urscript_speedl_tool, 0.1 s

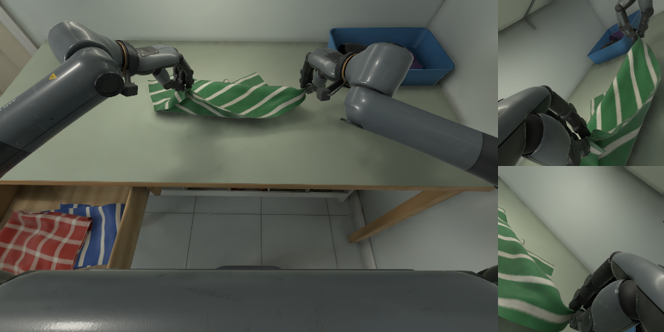R 151 401 468, -10 95 28, -33 -30 90, 0, tips 15 38 123, 24 53 125, 6 53 126, -13 47 121. L -168 393 456, 18 97 19, -65 26 -72, 0, tips 17 -46 121, 25 -60 123, 6 -46 124, -13 -49 121. Base. Head 0 60. Camera 1310, 0 87 50, 100 0 0

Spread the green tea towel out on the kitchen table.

speedl(in_tool([0.000, 0.000, 0.000, -0.01, 0.01, -0.04]), a=5) # right
rq_move(255) # right
set_thumb([0.000, 0.000, 0.000]) # right
set_index([0.000, 0.000, 0.000]) # right
set_middle([0.000, 0.000, 0.000]) # right
set_ring([0.000, 0.000, 0.000]) # right
speedl(in_tool([0.000, 0.000, 0.000, 0.00, 0.00, 0.00]), a=5) # left
rq_move(255) # left
set_thumb([0.000, 0.000, 0.000]) # left
set_index([0.000, 0.000, 0.000]) # left
set_middle([0.000, 0.000, 0.000]) # left
set_ring([0.000, 0.000, 0.000]) # left
set_base([-0.057, 0.000, -0.03])
set_head([0.00, 0.00])
